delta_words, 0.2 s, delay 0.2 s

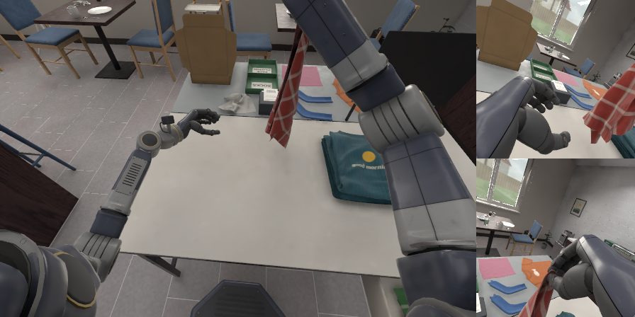R 170 148 577, 19 80 57, 67 -53 52, 0, tips 15 43 122, 20 55 125, 5 53 124, -13 50 122, -28 52 109. L -78 482 529, 90 40 15, 8 20 -98, 47, tips 15 -16 124, 21 -78 125, 4 -78 125, -13 -78 122, -28 -81 110. Base. Head 5 52. Camera 1516, 0 79 61, 100 0 0

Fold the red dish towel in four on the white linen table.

R right 37 down 3 away 6 tipaway 2 cw 7 tipleft 2t502515494i501490496m500497498r500500500l500500500 L right 56 down 34 away 12 tipnear 5 ccw 4 tipright 11 close 1t500501500i500500500m500499500r500500500l500500500 B500500500
